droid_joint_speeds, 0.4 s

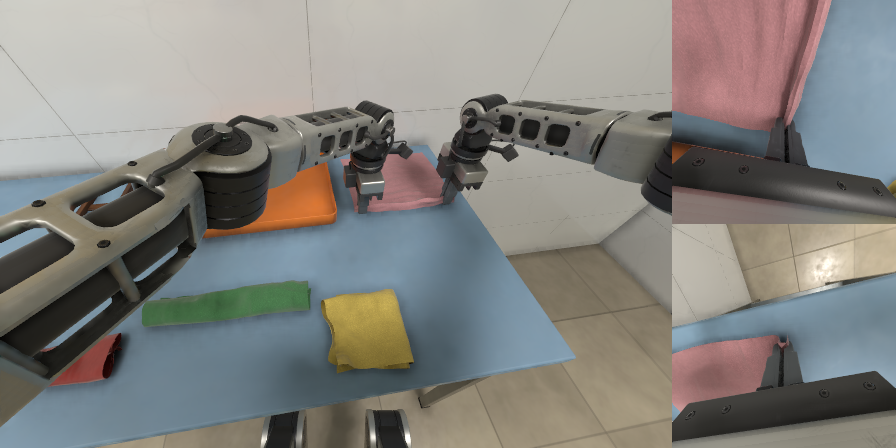R joints 85 31 -103 55 -85 74 -75, 579 -267 14, 2 0 -100, -99 -15 -2, 3. L joints 82 -18 -107 24 -81 77 -40, 549 -61 13, 2 0 -100, -99 -15 -2, 2. Torso joints 352. Base. Head 0 49. Camera 117 0 442, 66 0 -75, 0 -100 0

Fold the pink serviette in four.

[0.06, 0.04, 0.01, 0.08, 0.01, 0.07, 0.03, 0.97, 0.09, 0.09, 0.02, 0.22, 0.02, 0.04, 0.11, 0.97, 0.001, 0.000, 0.000, 0.000, 0.00, 0.00]
